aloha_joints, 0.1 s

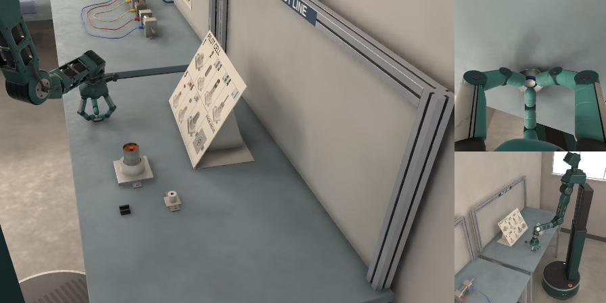R joints -23 3 84 30 -59 128, 397 187 6, 0 0 -100, -41 -91 0, 18, tips 0 -17 137, 16 9 136, -15 9 137. Torso joints 840. Base. Camera -298 -1124 887, 58 57 -58, 72 -69 4
[-0.404, 0.056, 1.462, 0.530, -1.034, 2.241, 0.12, 0.000, -0.017, 0.137, 0.016, 0.009, 0.136, -0.015, 0.009, 0.137, 0.840, 0.000, 0.000, 0.000]

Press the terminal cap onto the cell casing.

[-0.404, 0.056, 1.458, 0.531, -1.032, 2.238, 0.07, 0.000, -0.013, 0.137, 0.012, 0.006, 0.136, -0.011, 0.006, 0.137, 0.840, 0.000, 0.000, 0.000]
